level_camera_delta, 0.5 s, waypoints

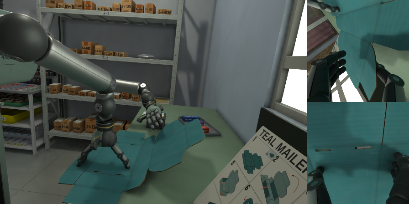R -159 412 650, 0 100 0, -100 0 10, 126, tips 0 -91 135, 23 89 137, 0 88 137, -23 88 137. L 58 320 829, 31 40 -86, 51 70 50, 61, tips 0 41 146, 23 -38 147, 0 -38 147, -23 -38 147. Base. Camera 1218, 2 23 97, 100 -7 0

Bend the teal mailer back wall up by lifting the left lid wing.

R500507499500500504500t500505503i500498501m500497501r500498501 L457483505511522468496t500496499i500500500m500500500r500500500 B500500500
